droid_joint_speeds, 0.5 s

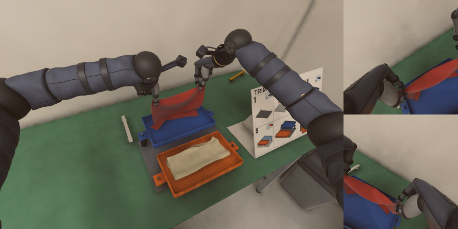R joints 76 25 -59 76 65 -74 20, 668 -74 253, -6 11 -99, 90 45 0, 0, tips 14 31 124, 19 45 124, 6 45 63, -10 43 56, -22 42 51. L joints 90 30 -86 102 54 -93 99, 590 95 234, 5 -11 -99, -89 -45 1, 1, tips 15 -26 124, 19 -40 122, 7 -45 63, -10 -43 56, -22 -42 51. Torso joints 751. Base. Head 3 45. Camera 132 4 615, 71 4 -71, 5 -100 0

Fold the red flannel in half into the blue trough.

[-0.20, 0.20, -0.01, 0.33, -0.07, 0.07, 0.11, 1.00, 0.000, 0.000, 0.000, 0.000, 0.000, 0.000, 0.000, 0.000, 0.000, 0.000, 0.000, 0.000, 0.000, 0.000, 0.000, -0.13, -0.03, -0.08, 0.18, -0.14, -0.04, 0.23, 1.00, 0.000, 0.000, 0.000, 0.000, 0.000, 0.000, 0.000, 0.000, 0.000, 0.000, 0.000, 0.000, 0.000, 0.000, 0.000, 0.000, 0.000, 0.000, 0.000, 0.00, 0.00]
